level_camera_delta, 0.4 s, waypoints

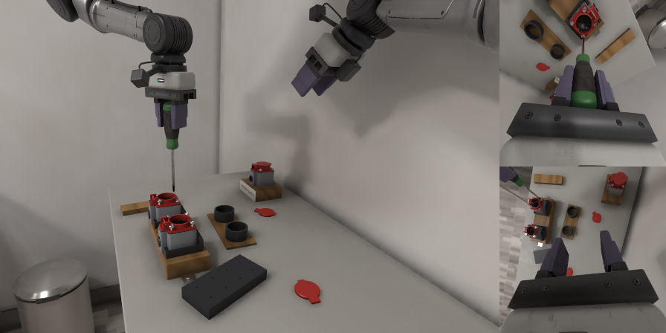R 122 26 643, -48 74 47, 70 -1 72, 50. L -163 115 669, 1 100 2, -88 0 47, 29. Base. Camera 372, 1 30 95, 100 -4 0

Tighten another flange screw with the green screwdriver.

R500500500 L499500500501386500471 B500500500
